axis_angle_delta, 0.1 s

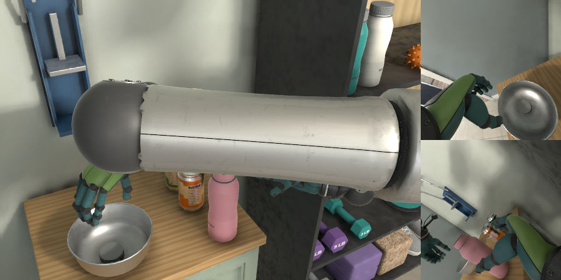R 478 111 139, 19 98 1, 98 -19 3, 96, tips 15 -9 124, 21 102 125, 4 102 125, -12 103 121, -28 102 104. L 524 471 198, 0 0 -100, 11 -99 0, 68, tips 15 -5 124, 21 -88 125, 4 -88 126, -13 -88 122, -28 -91 109. Camera -83 622 740, 70 -45 -55, -54 -84 0

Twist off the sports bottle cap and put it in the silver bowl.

done
